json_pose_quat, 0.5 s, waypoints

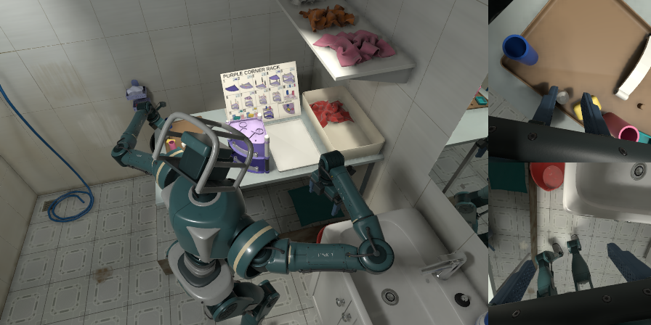R 381 -202 227, 0 0 -100, -18 -98 0, 110. L 242 723 61, 35 -1 -94, 2 -100 2, 36. Base. Camera -224 -542 1165, 41 54 -74, 75 -66 -6
{"right": {"position": [0.381, -0.202, 0.227], "rotation": [0.001, 0.996, -0.088, 0.000], "gripper": 0.110}, "left": {"position": [0.242, 0.723, 0.061], "rotation": [0.006, 0.984, 0.011, 0.178], "gripper": 0.036}, "base": [0.000, 0.000, 0.000]}

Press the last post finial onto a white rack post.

{"left": {"position": [0.240, 0.732, 0.056], "rotation": [0.002, 0.984, 0.008, 0.179]}}
